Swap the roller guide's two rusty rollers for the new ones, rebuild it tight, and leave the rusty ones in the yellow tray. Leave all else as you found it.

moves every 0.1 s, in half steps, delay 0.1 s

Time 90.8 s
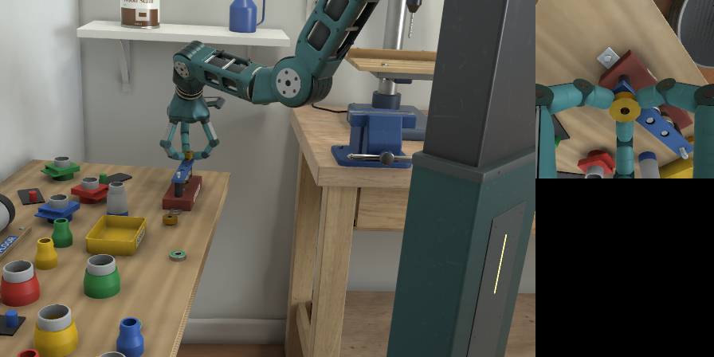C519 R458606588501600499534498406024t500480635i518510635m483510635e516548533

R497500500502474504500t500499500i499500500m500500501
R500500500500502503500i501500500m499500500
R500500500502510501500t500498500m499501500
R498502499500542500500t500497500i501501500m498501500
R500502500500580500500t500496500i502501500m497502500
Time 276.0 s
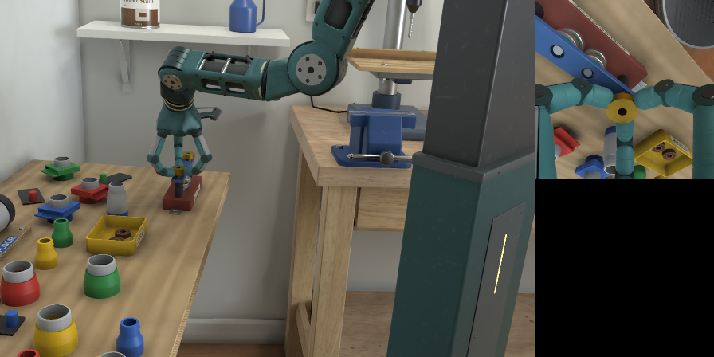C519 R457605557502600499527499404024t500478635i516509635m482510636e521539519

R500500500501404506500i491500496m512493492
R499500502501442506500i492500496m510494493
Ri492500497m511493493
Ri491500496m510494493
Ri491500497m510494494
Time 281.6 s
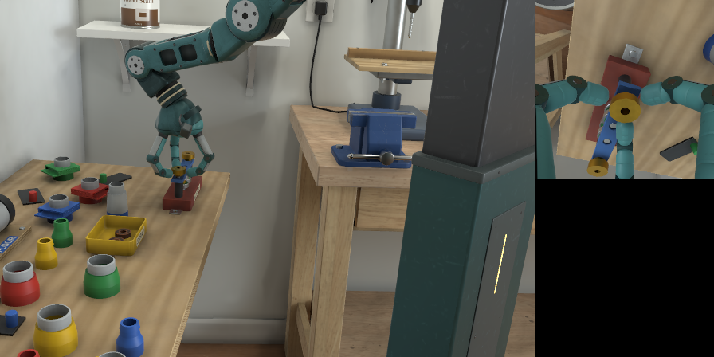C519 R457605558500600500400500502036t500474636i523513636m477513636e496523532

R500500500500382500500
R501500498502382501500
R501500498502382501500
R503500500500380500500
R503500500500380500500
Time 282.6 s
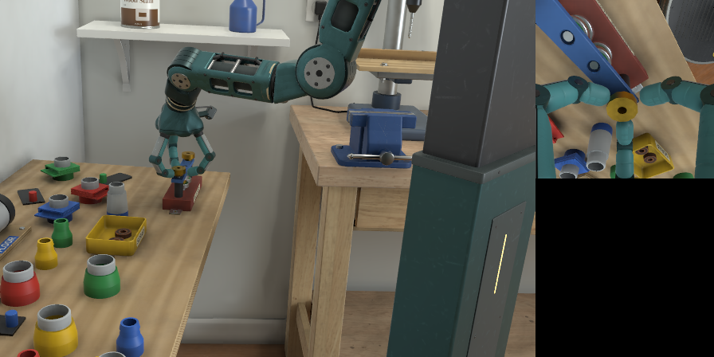C519 R457605557501600500553500415030t500477636i520512636m479512636e528541518

R499500502500462503500i496498500m504498500
Ri498499500m501500500
Rt500503499i497498498m503498498
Rt500507497i493496495m507496495
Rt500509496i490494493m510494493
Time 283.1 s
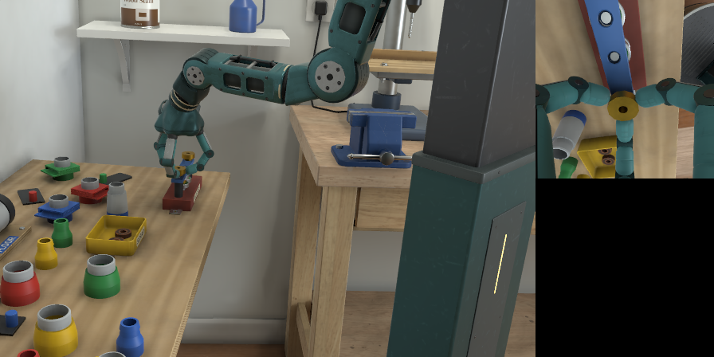C519 R457605558500600500573501432028t500475636i518510637m482511637e530542518

R500500500498522499500t500504498i494496496m506496496
R501500498498560499500
R501500498500590500500
R500500500500608500500t500504498
R500500500500618500500t500505497i493496495m507496495
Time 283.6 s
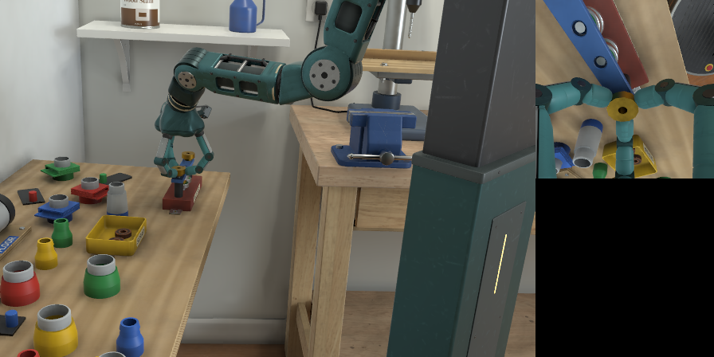C519 R457605557500600500534500406025t500477636i517510635m482510636e524540519

R500500500501622498500t500506497i492496495m509495495
R500500500500620497500i492495495m509495494
R500500500498620499500
R502500501498620499500
R502498501498620499500
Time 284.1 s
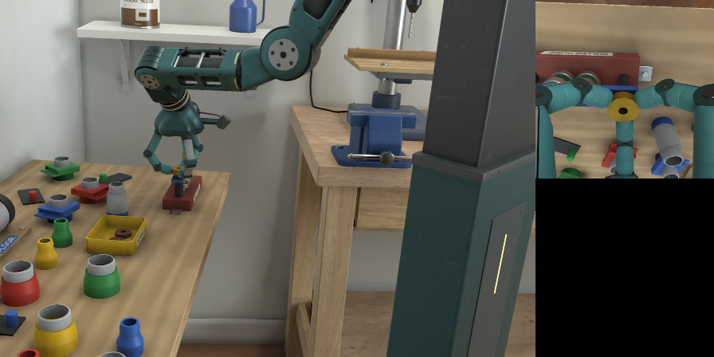C519 R457606557500600500431500428024t500478635i517510635m483510635e504531525

R502498501500620497500
R502500501500622497500
R503500500501622498500
R504498501500620500500
R504498501500620500500
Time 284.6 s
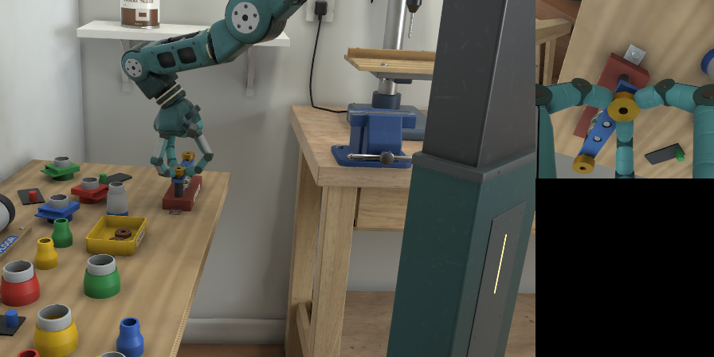C519 R457606558501600500405501530024t500478635i517510635m482510635e494520538

R503500500500620500500
R503500500500620500500
R503500500502620501500
R504500498502620501500
R504500498502620501500
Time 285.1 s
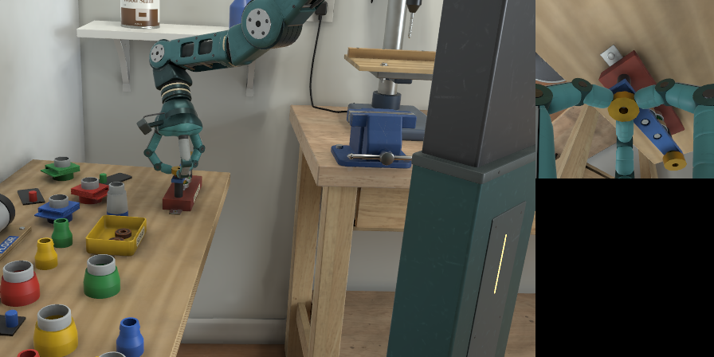C519 R457606558501600500483500599024t500478635i517510635m483510635e507528539

R504500498500622503500
R502500497502622504500
R502500497503622502500
R502500497502620501500
R501500498502618501500
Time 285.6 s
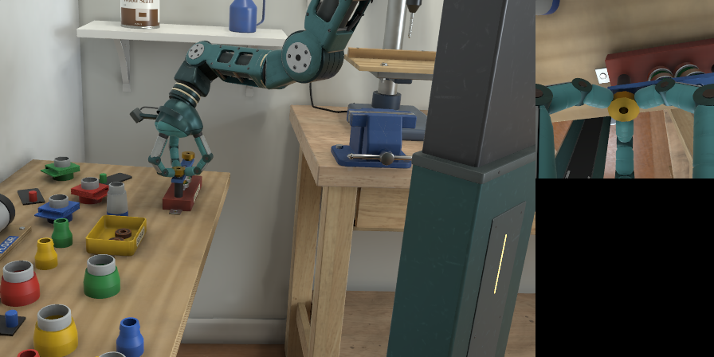C519 R457606558501600499581500559024t500478635i517510635m483510635e524539528

R501500498504612501500
R501500498504604501500i492496495m508497495
R500498497503570502500t500502499i496498498m504498498
R498498499503526502500t500499500i500500501m500500501
R500500500503500502500i501500500m499501500
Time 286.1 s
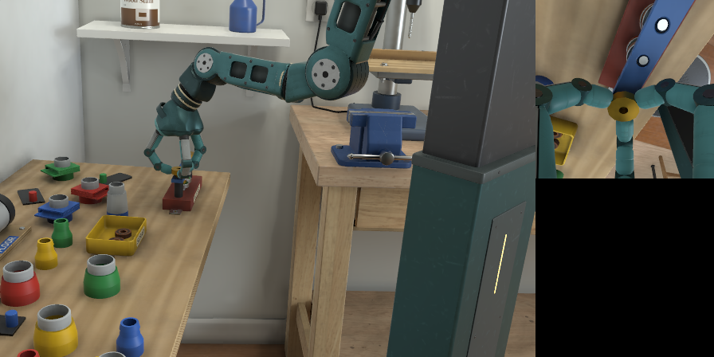C519 R457606558500600499598499480025t500478635i518510636m483510636e530541521

R500500500503490502500t500498500i501501500m498501500
R500500500503464500500t500498500i502501499m498501499
R500500500501428498500t500497500i502501500m497502500
R499500502500404500500i502501500m498501500
R498498503502392501500t500499500
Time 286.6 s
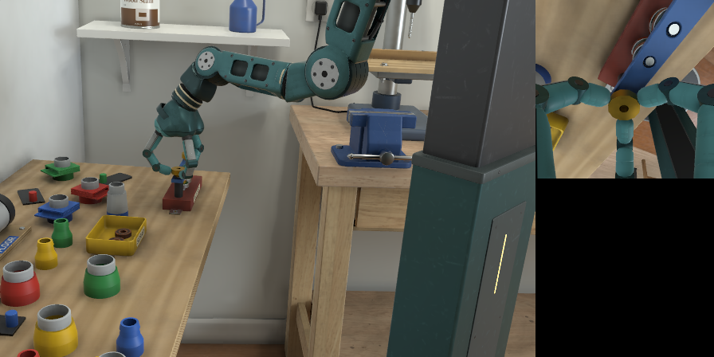C519 R457606557501600500599499516032t500474635i520512636m480512636e528540524

R498498503502384501500
R499500502500380500500i501501500m499501500
R499500502498380499500
R499498502498382499500t500500501
R500498500498382499500
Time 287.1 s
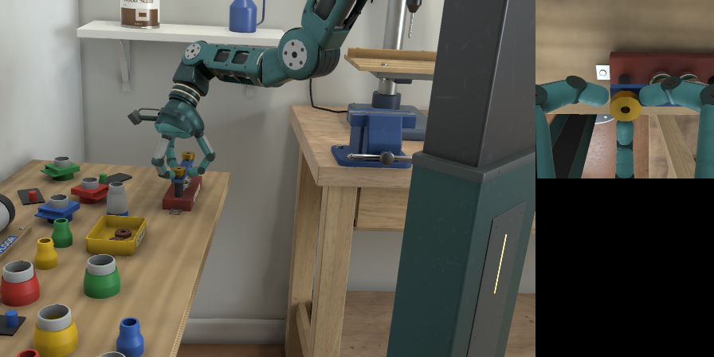C519 R457606558500600501533499594034t500474635i522513636m478513636e512532536

R500500500498382499500m499501501
R498500499498380499500
R498498499498380499500i501500500
R498498499500380500500
R500500497500382500500
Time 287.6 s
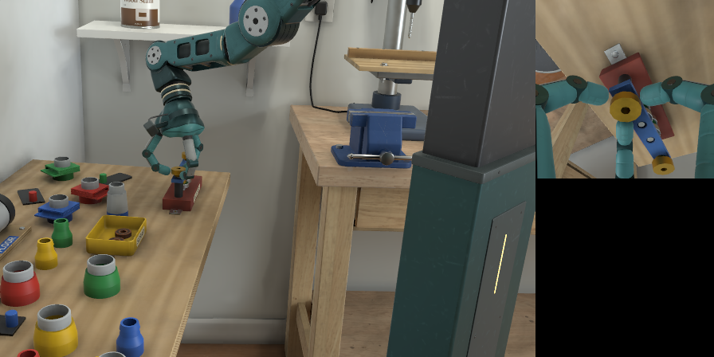C519 R457606558500600500431500572036t500474636i522513636m477513637e496520540

R500500497500382500500
R501500498500382500500
R501500498500382500500
R500500500500380500500
R500500500500380500500
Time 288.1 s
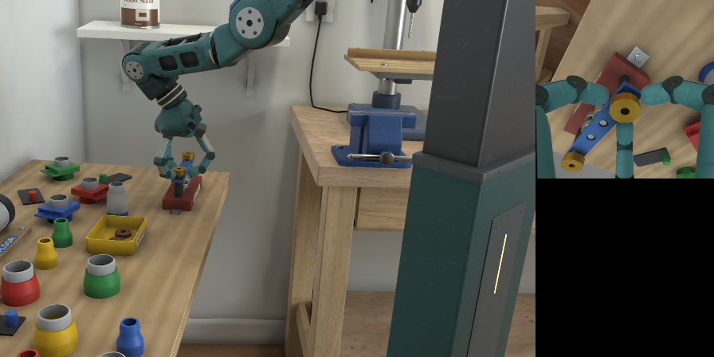C519 R457606558500600499401500483036t500474636i523513636m477513637e497524531

R501500498502382501500
R503500500502382501500
R503500500502380501500
R503500500500382500500
R501500498500382500500
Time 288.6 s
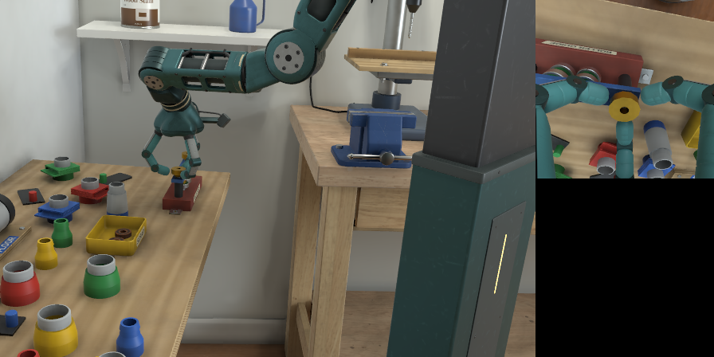C519 R457605558500600500481500402036t500474636i523513636m477513637e517538520

R502502501500384500500t500505500i496498500m504498500
R502502501500392503500m505497500
R500500500500404503500t500505500i496498500
R500498500500438503500t500498500i496498500m505497500
Ri496498500m500500499
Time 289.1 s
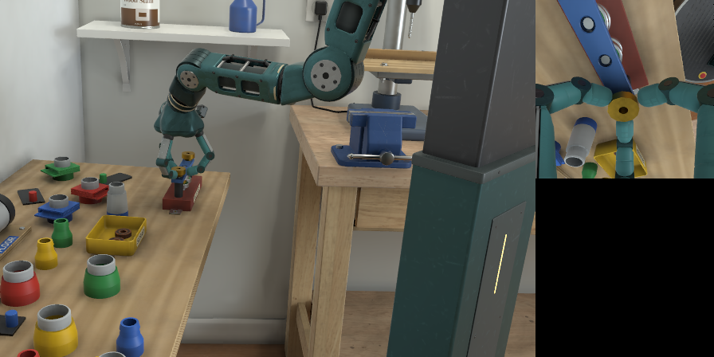C519 R457605558500600500570500428028t500478637i519511636m481511637e530542518

R502500501500496500500t500502498i497498498m504498497
Rt500506497i494496496m507496495
Ri494497495m508495495
R500500500500504500500
R500500500500536500500i494497496
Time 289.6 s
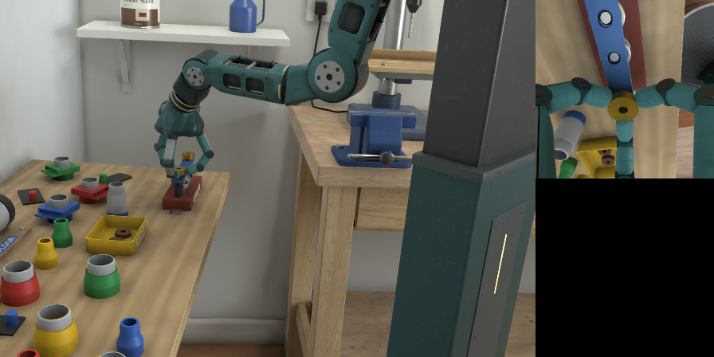C519 R457606558500600500573500432025t500478636i517510636m483510636e530542518

R500500500498572499500t500505497i494496496m508496495
R500500500498596499500
R500500500501610498500t500506497i493496496
R500500500501618498500i492496495m509495494
R500500500500622500500t500507497m510495494
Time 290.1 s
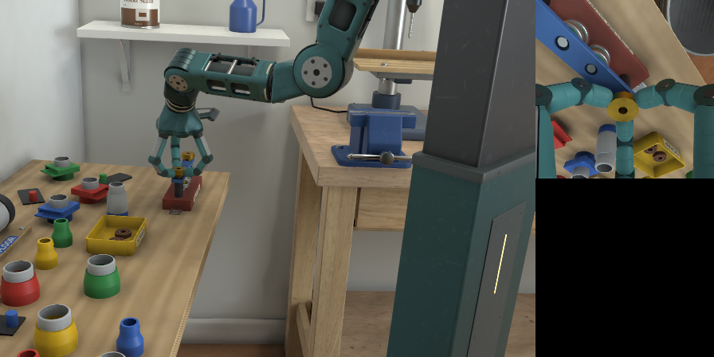C519 R457606557500600500506500400025t500478636i517510635m483510636e518538520

R502500501500622500500
R502500501500620500500
R502500501498620499500
R503500500498620499500
R503500500498620499500
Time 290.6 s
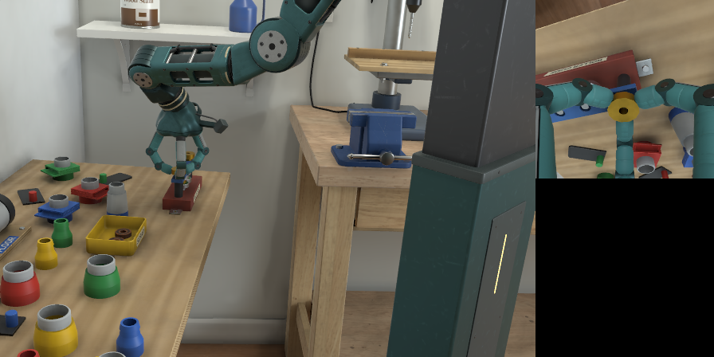C519 R457606558499600500413499451024t500478636i517510635m483510636e500527528

R503500500498620499500
R503500500498620499500
R503500500500620500500
R503500500500620500500
R504500498499620502500
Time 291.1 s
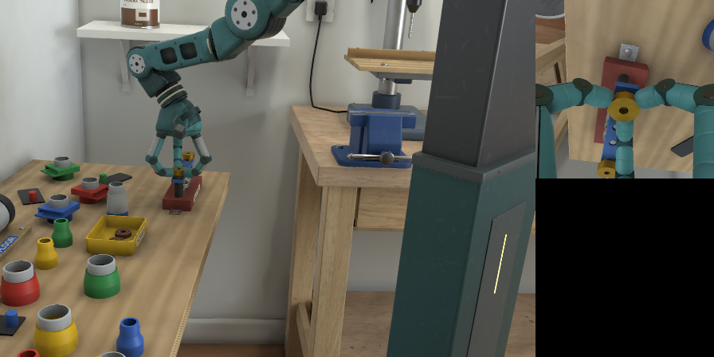C519 R457606558500600501411500546024t500479636i517510635m483510636e494520538

R504500498499620502500
R503500500500620503500i491496495m511495493
R504500498500620503500i491496495m511495493
R502500497500622503500i491496495m510496494
R502502497502622501500t500506496i491496495m510496494
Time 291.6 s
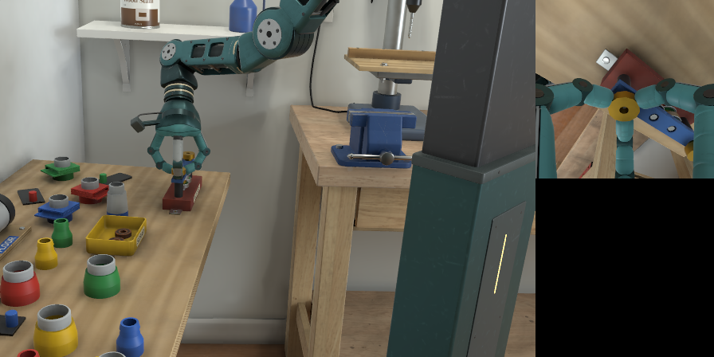C519 R457606558501600500512500599024t500479636i518510636m483510636e512532537

R502500497502622501500i491496495m510496494
R502500497502622501500i491496495m510496494
R501500498500622503500i491496495m510496494
R501500498503618502500i491496495m510496494
R501500498503610502500i491496495m510496494
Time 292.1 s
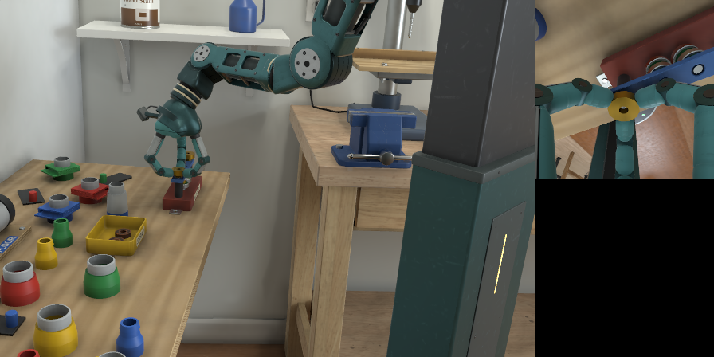C519 R457606558501600498594499533024t500478635i517510635m483510636e527540525

R500500497503596502500t500505497i493497496m508497495
R498500499503556502500t500502499i497499499m503499499
R500500500503516502500t500499500i501500500m499500500
R500500500504496501500m499501500
R500500500504486501500t500498500i501501500m498501500
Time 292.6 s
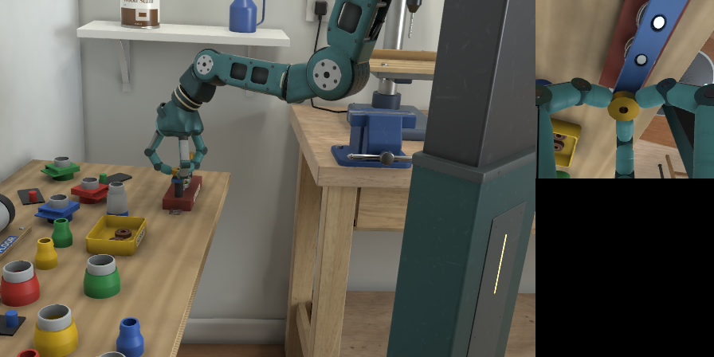C519 R457606558500600499598500480027t500477636i518511636m482510636e531541520

R500500500502454501500t500498500i502501500m498501500
R500500500500420500500t500497500i503502500m497502500
R499498502500398500500t500497500m498501500
R498498503500388500500t500499500
R498500503500384500500
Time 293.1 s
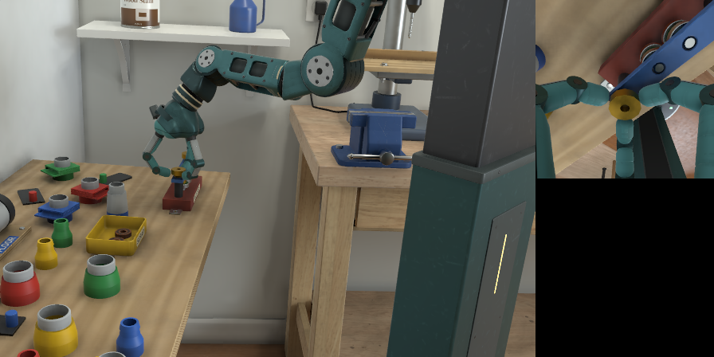C519 R458606557501600500591499541034t500473636i522513636m479512636e525539527

R498500503500382500500m498501500
R499498502499380502500
R500498500499380502500
R500500500500382500500t500500501
R498500499501382498500i501500501
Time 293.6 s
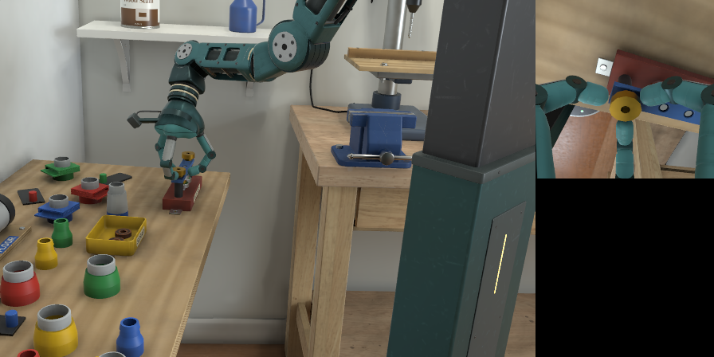C519 R457606558499600500505500600035t500473636i522513636m478513636e508529538

R498498499501382498500
R498498499498382499500
R498500499498380499500
R498500499500380500500
R500498500500382500500
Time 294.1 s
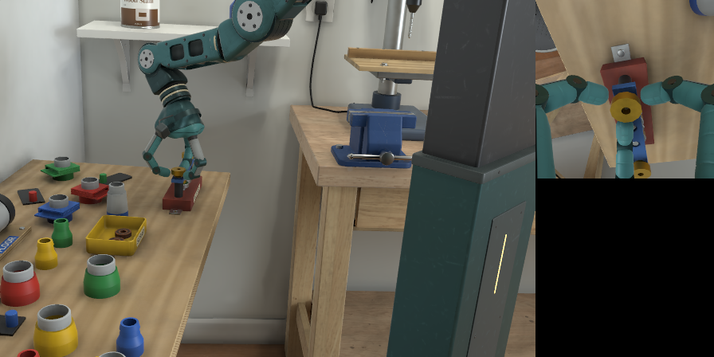C519 R457606558500600500420500560036t500473637i523513637m478513636e496520539

R501500498500382500500
R501500498502380501500
R501500498503380500500
R501500498503382500500
R501500498500382500500
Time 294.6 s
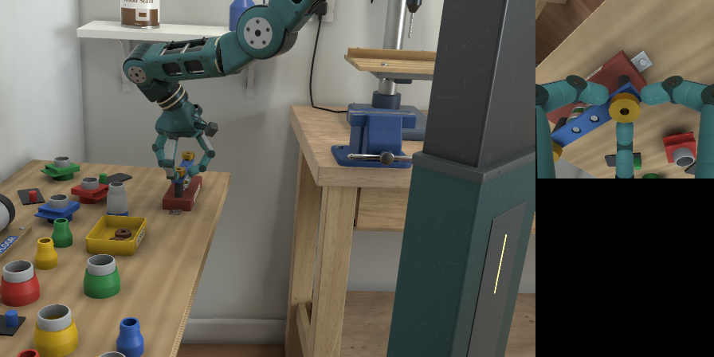C519 R457606558500600500410499456036t500473637i523513637m478513636e500528528

R503500500500382500500
R502500501502382501500
R503502500502380501500
R501502498500380500500t500501500i499500500
R500500500500388500500t500505500i495497500m504498500
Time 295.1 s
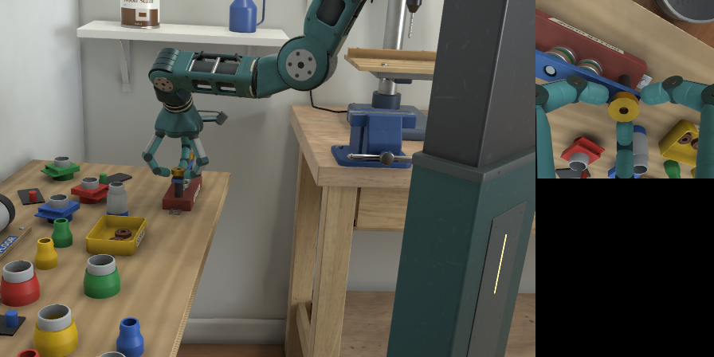C519 R457606557500600500510500400036t500473637i523513637m478513636e522540519

R502500501499396502500t500505500
R502500501500412503500t500505500i495497500
R499500502500450503500t500499499i495497499m504498500
R500500500t500500499i499499499m501500500
R500500500500498500500t500503497i495497496m504498497
